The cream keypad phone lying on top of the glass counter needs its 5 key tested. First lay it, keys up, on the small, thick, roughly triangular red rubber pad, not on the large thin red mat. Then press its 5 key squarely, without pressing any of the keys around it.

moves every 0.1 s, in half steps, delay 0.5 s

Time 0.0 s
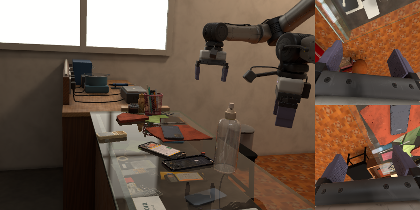C512 R553543559498600498400498497094e627492597 L582553448497600507530495595094e615503369

hold
B503500500
B511500500
B523500500
B535500500
B545500500
B554500500
B561500500
B566500500
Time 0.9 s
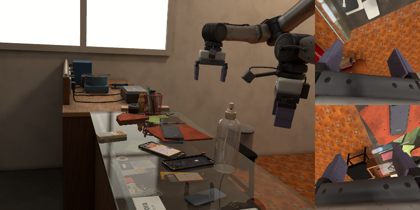C512 R550544558498600498400498497094e623492596 L578553447497600507530495595094e611503368

B569500500
B570501500
B569501500
B566500500
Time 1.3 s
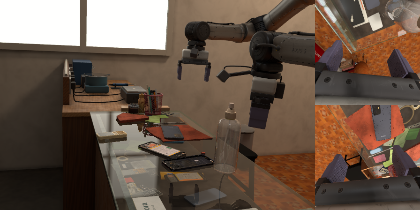C512 R529544552498600498400498497094e602492590 L558553441497600507530495595094e590503363

B561500500
B554500500
B546500500
B536500500
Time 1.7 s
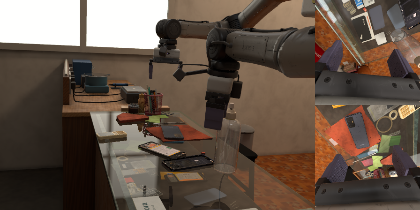C512 R501544544498600498400498497094e575492583 L529553433496600506530495595094e563503355

B524500500
B512500500
hold
hold
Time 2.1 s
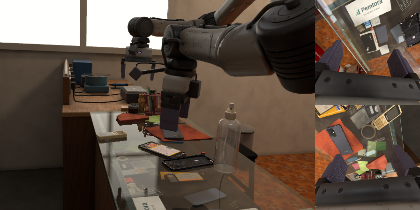C512 R478543538498600498400498497094e552492577 L507553427496600507530495595094e540503349

hold
hold
hold
hold
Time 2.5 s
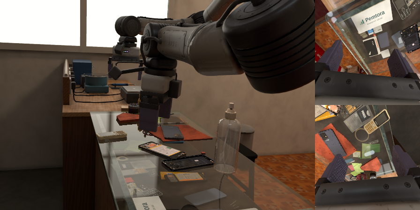C512 R472543536498600498400498497094e546492575 L501553425497600507530495595094e534503347

R500502500500502500476
R494518500494510504500
R490534499488520507500
R490542499483528509500
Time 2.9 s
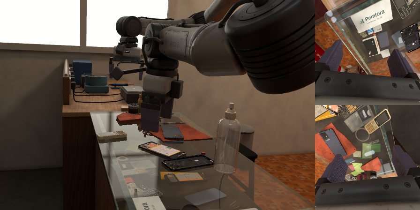C512 R473543537498600498400498497094e546492575 L501553426497600507530495595094e534503347

R488542499483530509500
R488538499483532509500
R488536499481532511500
R490534499481532511500
R490534499483532511500
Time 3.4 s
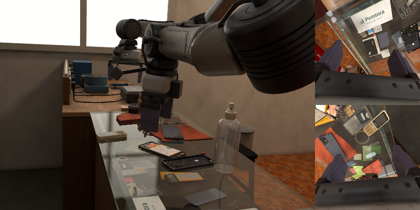C512 R471548536495600493400495507094e549497573 L501553425496600507530495595094e534503347

R490534499483532511500
R492534500481532511500
R492532500481530511500
R492532500483530509500
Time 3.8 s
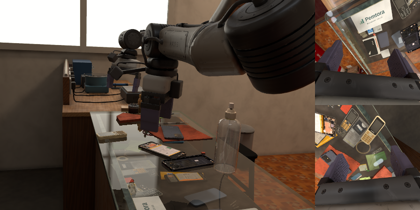C512 R469556536485597482405491530078e554505568 L501553425496600507530495595094e534503347

R492532500483532509500
R492532500481532511500
R492534500481532511500
R492536500481532511500
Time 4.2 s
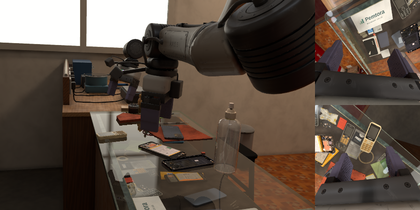C512 R467563536473593474415490552070e560512563 L501553425497600507530495595094e534503347

R492540500483532511500
R492542500483530509500
R492544502486526507500e508524466
R494542502490518505500e502518474
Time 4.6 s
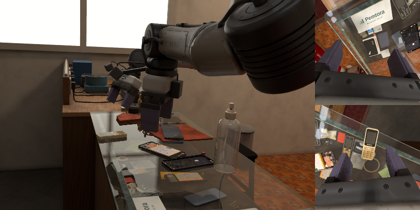C512 R465569536460587470430492571070e565519555 L501553425497600507530495595094e534503347

R498530502496510504500e501510482
hold
hold
hold
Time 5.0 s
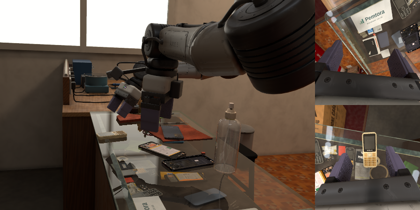C512 R464578536448580470447498585070e568526547 L501553425497600507530495595094e534503347

R492510494
R483522489
R477536487
R479542489
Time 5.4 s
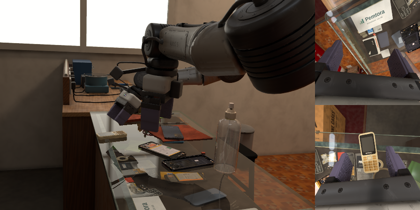C512 R463583536444578471453500588070e568527544 L501553425496600507530495595094e534503347

R487540491
R492532496
R498524500
R500516500
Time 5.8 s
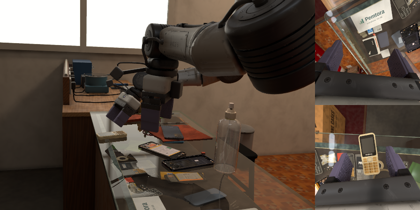C512 R461586535445578471453500588070e564528542 L501553425496600507530495595094e534503347

R500508500
hold
hold
R500500500
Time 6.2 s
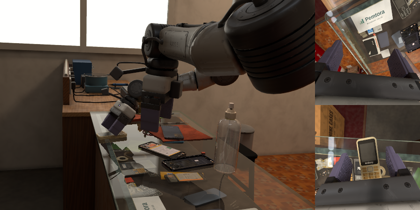C512 R458593534445578471453500588070e560529539 L501553425496600507530495595094e534503347

R500500500500500500468
hold
hold
hold
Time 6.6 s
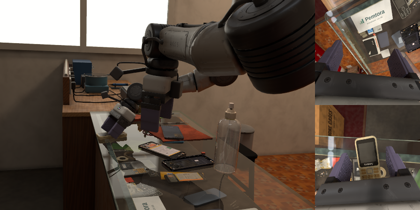C512 R458595534445578471453500588070e559530538 L501553425496600507530495595094e534503347

hold
hold
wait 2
R502498502
R503482510
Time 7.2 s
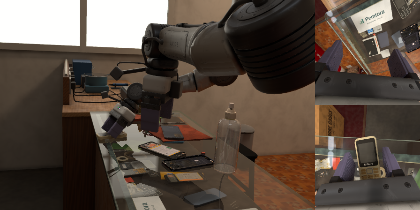C512 R458595534445578471453500588049e559530538 L501553425496600507530495595094e534503347

R505462524
R509450555500506500500
R513452581498512500500
R520466601498520500500
R521482610500524500500e520478535
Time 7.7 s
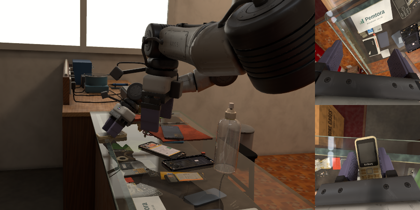C512 R458595534445578471453500588043e560529539 L501553425496600507530495595094e534503347

R519494613500530500500e514482529
R519498615500532500500e507486522
R521500616502532500500e503488518
R523502616502532500500e497486518
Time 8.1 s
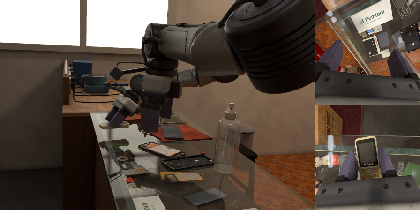C512 R460585546443578473458501591043e565526546 L501553426497600507530495595094e534503347

R521504617500532500500
R521504616500530500500
R520510605502526500500
R518514591502520500500
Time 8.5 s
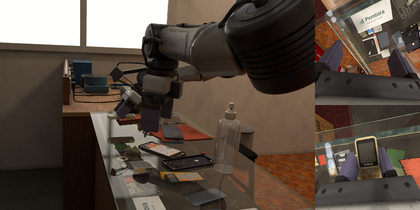C512 R464584570439578486478501598043e566522551 L501553426497600507530495595094e534503347

R514516571500514500500
R509514553500508498500
R504510528
hold
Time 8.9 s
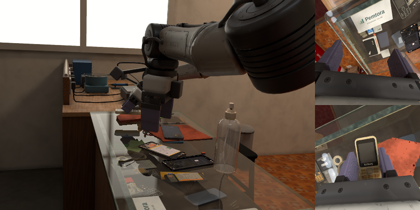C512 R469585593437578499500501600043e563519555 L501553426496600507530495595094e534503347

hold
hold
R498512500
R498522498
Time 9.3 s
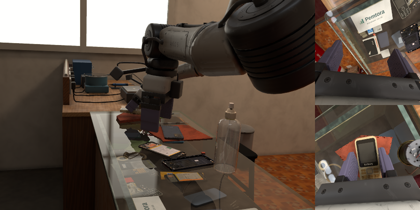C512 R472588607437578505508501600043e556517556 L501553426496600507530495595094e534503347

R498522496
R500516498
hold
hold
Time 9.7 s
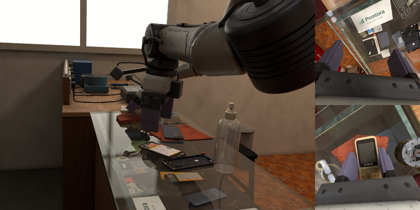C512 R472588608438578505508500600043e555517556 L501553425497600507530495595094e534503347

hold
R500502500500500500527
hold
hold
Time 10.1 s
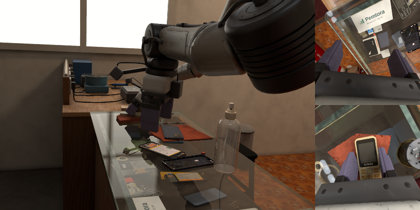C512 R471592607438578505508500600044e552517555 L501553425496600507530495595094e534503347

hold
hold
hold
R500498500
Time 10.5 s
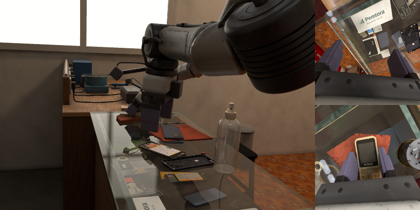C512 R472592607438578505508500600048e552517555 L501553426496600507530495595094e534503347

R500482500
R502464496498500500500
R511458487486500501500
R520466475474500500500
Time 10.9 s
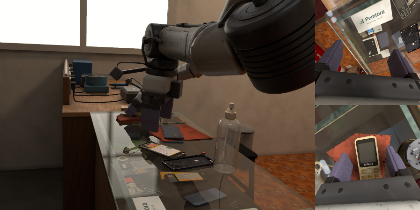C512 R471592607438578505508500600070e552517555 L501553426496600507530495595094e534503347

R524478467466500500500
R524488465464498500500
R522494467468498500500
R520496471472500500500
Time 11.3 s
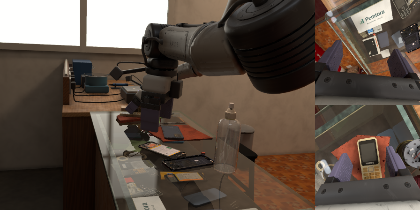C512 R472587606438578502508504600070e558517557 L501553426497600507530495595094e534503347

R513496481484500501500
hold
hold
hold
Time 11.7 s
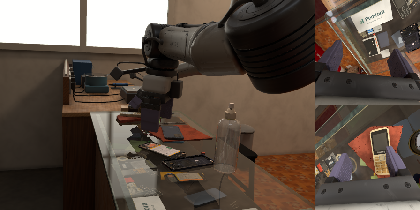C512 R477583599438577483508527596070e563517557 L501553426497600507530495595094e534503347

R498510502
R498518502
R498522500
R498518500
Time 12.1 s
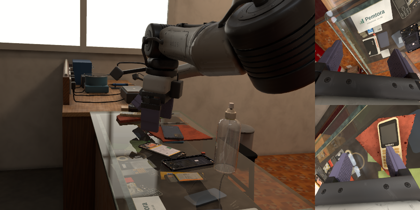C512 R479583597437575478507534594070e564518557 L501553425496600507530495595094e534503347

hold
R502502500
R502490498
R502472498498500500500
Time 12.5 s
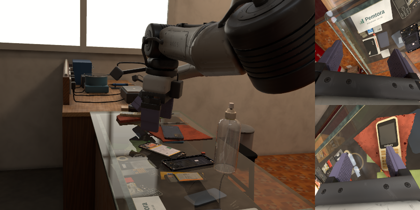C512 R478586597437575478507534594070e562518556 L501553425496600507530495595094e534503347

R504446494e545488519
R511428489
R522424475
R530432464
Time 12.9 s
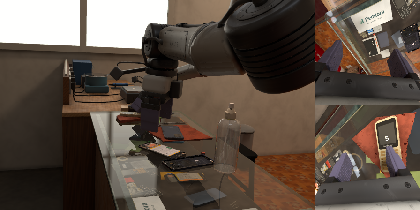C512 R478586597438575478507534594070e562518556 L501553425496600507530495595094e534503347

R530448464
R524464471
R513482483
R504494492
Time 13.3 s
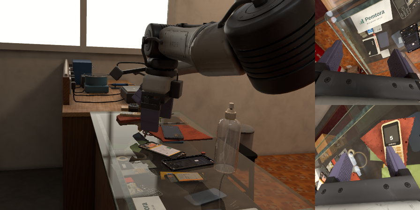C512 R481573595438575478508534594070e574515560 L501553426497600507530495595094e534503347

hold
hold
hold
hold
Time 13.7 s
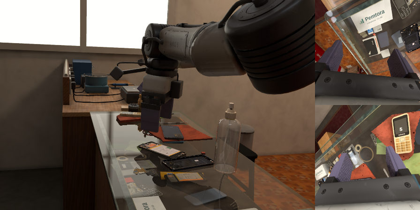C512 R486565589438575478507534594070e584514559 L501553426497600507530495595094e534503347

hold
hold
hold
hold
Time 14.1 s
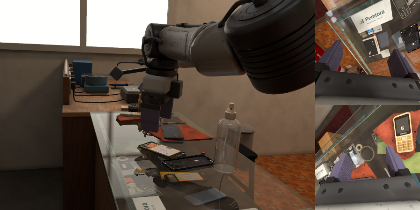C512 R486565589438575478507534594070e584514559 L501553426496600507530495595094e534503347

hold
hold
hold
hold
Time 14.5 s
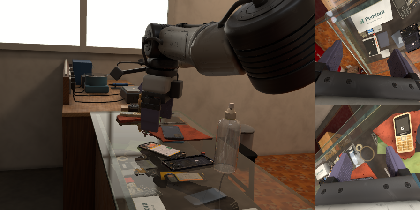C512 R486565589437575478507534594070e584514559 L501553425496600507530495595094e534503347

done
